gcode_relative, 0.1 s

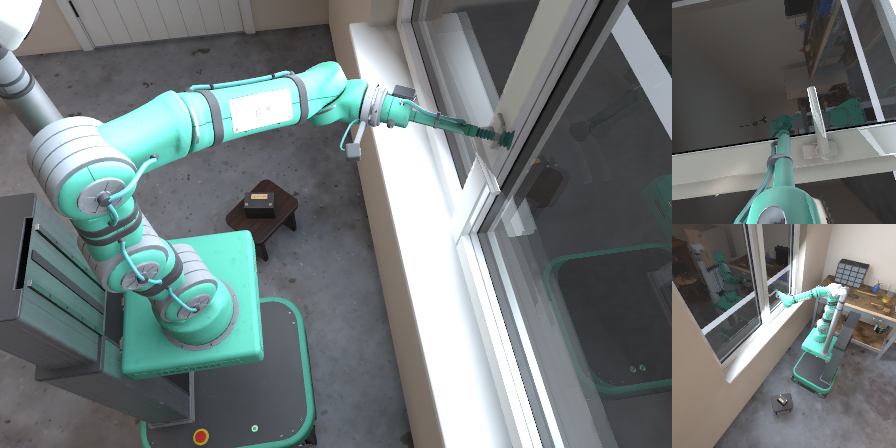R 646 40 1331, 90 -44 0, 0 0 -100, 40. Camera 307 -402 1980, 7 46 -88, 99 -15 0

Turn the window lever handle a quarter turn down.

G91 G1 X0.0 Y-14.8 Z-5.7
